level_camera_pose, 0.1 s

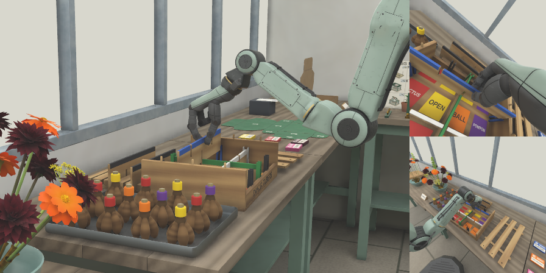R 2 334 1623, -3 100 0, -94 -3 34, 1, tips 20 45 148, 31 65 150, 9 65 150, -14 51 68. Base. Camera 467, 0 20 98, 100 -1 0
R500583656497600500406497534001t500500500i500500500m500500500r500500500 B500500500

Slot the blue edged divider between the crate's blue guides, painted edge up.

R501587656497600500406497534000t501513495i498493497m499493497r500499500
